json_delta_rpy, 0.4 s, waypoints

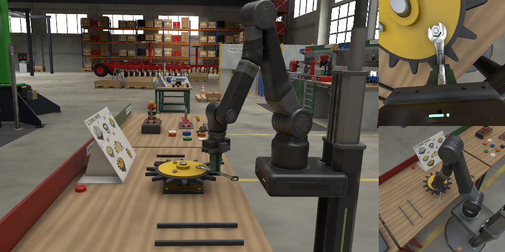R 367 67 96, 2 2 -100, -77 -64 -3, 17. Base. Camera 491 1293 510, -2 -98 -19, -100 2 1

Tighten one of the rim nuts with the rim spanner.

{"arm": {"position": {"x": 16.3, "y": 11.1, "z": 0.7}, "rotation": {"roll": 0.1, "pitch": -0.4, "yaw": -13.2}, "grip": 0.00}, "base": {"forward": 0.0, "left": 0.1, "turn_left": 0.0}}
